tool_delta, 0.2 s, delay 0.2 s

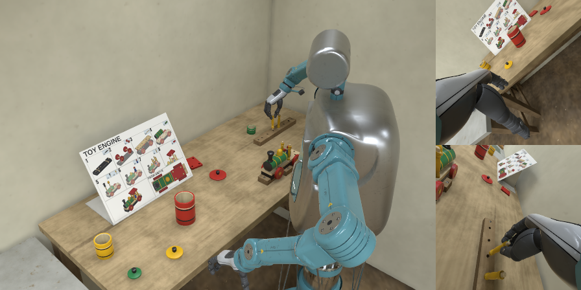R 266 982 1844, 0 100 0, -96 0 -28, 4, tips 14 38 124, 22 60 126, 4 55 125. L 28 984 835, 0 100 0, 76 1 -65, 96, tips 15 12 123, 21 -106 124, 4 -106 125. Base. Camera 1092, 0 53 85, 100 1 0

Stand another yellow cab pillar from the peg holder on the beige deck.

R570532481500500503496t502507498i499495498m500499500 L500500500 B500500500
